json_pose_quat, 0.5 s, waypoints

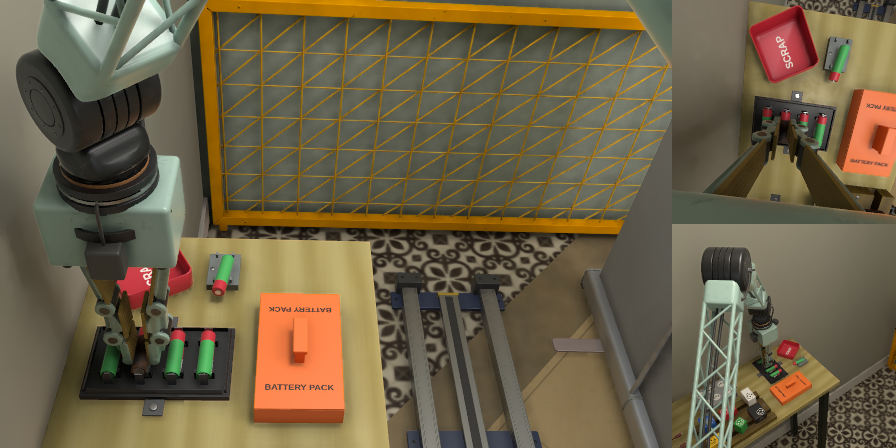R 633 -550 43, 0 0 -100, -100 -1 0, 14. Camera 463 -42 711, -6 -73 -68, -100 2 6
{"arm": {"position": [0.633, -0.550, 0.043], "rotation": [0.002, 0.711, -0.703, 0.001], "gripper": 0.014}}

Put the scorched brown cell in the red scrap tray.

{"arm": {"position": [0.636, -0.575, 0.074], "rotation": [0.002, 0.711, -0.703, 0.000], "gripper": 0.000}}
